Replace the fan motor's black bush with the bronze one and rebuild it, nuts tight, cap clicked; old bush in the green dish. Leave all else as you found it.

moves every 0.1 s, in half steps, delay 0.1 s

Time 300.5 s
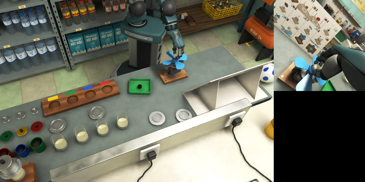C552 R553706472501600499537499407017t515529624i524559625m506563625e506625575

R500514500
R500514500t502519493i497490496m500491496
Rt503522493i497489496m500489496
Rt503525491i497488495m500488495
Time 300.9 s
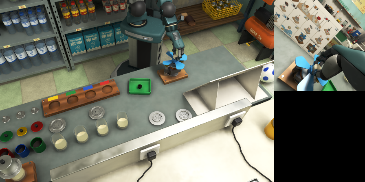C552 R553708472502600499537498407017t515529624i525558625m506563624e507625575

Rt504528490i497487495m499487495
hold
R498508501
R498502501
R498494501
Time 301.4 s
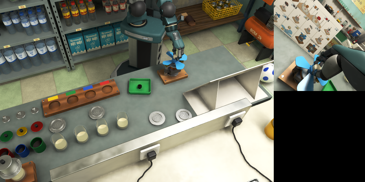C552 R553708472501600499537498407016t515529624i525558625m505563624e507625575

R500494500
R500494500t503525491i497488495m500488495
Rt503526490i497487495m500487494
Rt503528490i496486495
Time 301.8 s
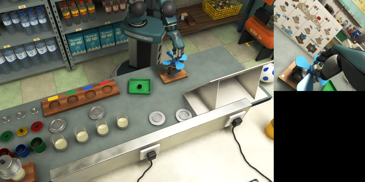C552 R553708472501600499537499407016t515529624i525558625m505563625e507625575

hold
hold
R500500500
R500502500t502521493i499489496m500490496
